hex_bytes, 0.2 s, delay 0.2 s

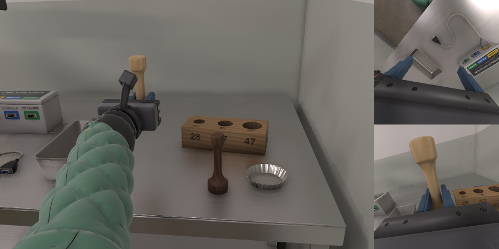R -103 229 724, 17 -3 98, 99 0 -17, 23. L -415 116 741, 0 100 0, -44 0 90, 110. Camera 396, -1 38 93, 100 4 0

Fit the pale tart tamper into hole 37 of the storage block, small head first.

81C8198187DE7EE8A5FFF8048037FF800800800000
